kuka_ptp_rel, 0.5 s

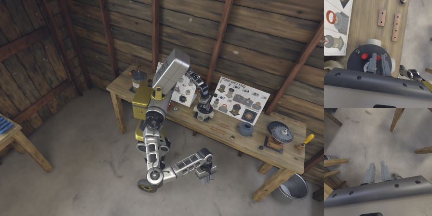R joints 72 73 -68 116 -114 97 91, 425 -385 224, 22 -28 -94, -79 -62 0, 17. L joints 29 76 -45 125 -119 64 27, 398 294 123, 37 -13 -92, -34 -94 0, 11. Torso joints 464. Base. Camera 254 -877 1352, -14 65 -75, 97 24 2

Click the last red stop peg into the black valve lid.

L: PTP_REL {A1 -0.02, A2 0.10, A3 -0.01, A4 0.02, A5 -0.02, A6 0.07, A7 0.04}
L: GRIP(25.8)
